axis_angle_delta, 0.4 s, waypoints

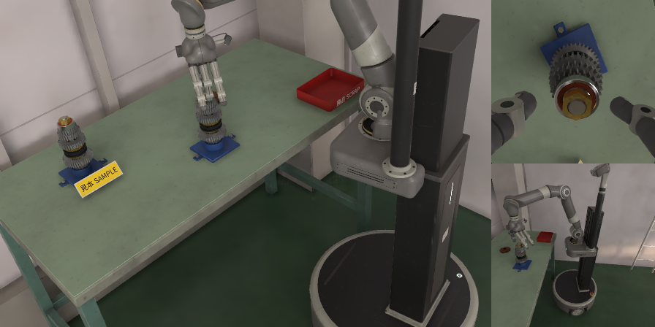R 549 218 227, 0 0 -100, -78 62 0, 75, tips 0 -50 176, 30 119 162, 0 49 178, -30 125 157. Base. Camera -527 1307 1094, 52 -59 -61, -80 -59 -11

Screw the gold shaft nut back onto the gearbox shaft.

position: -0.1 0.3 -0.2; rotation: 0.77 0.54 0.33 0.1; gripper: 4.9; thumb: 0.0 1.3 -1.8; index: 0.0 0.6 -0.6; middle: 0.0 -1.5 -1.9; ring: 0.0 0.0 0.0
base: 0.0 0.0 0.0
